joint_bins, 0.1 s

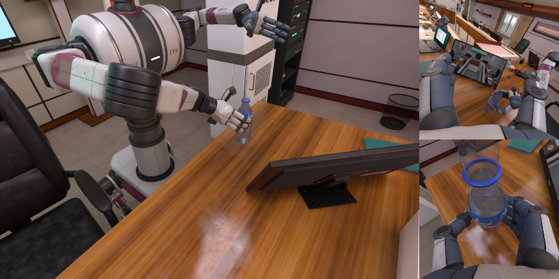R joints 103 4 61 121 13 52 10, 423 184 142, 44 70 -56, 85 -53 0, 52, tips 0 -36 145, 23 32 147, 0 34 147, -23 32 147. L joints 100 130 96 141 -18 -25 38, 394 362 422, 82 -56 -7, -53 -81 26, 126, tips 0 76 145, 23 -74 147, 0 -74 147, -23 -74 147. Torso joints 187. Camera 804 -448 611, -52 60 -61, 77 64 -4

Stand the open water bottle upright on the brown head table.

126 118 130 121 131 131 128 76 128 128 128 128 128 128 128 128 128 128 128 128 128 128 128 128 128 128 128 255 128 128 128 128 128 128 128 128 128 128 128 128 128
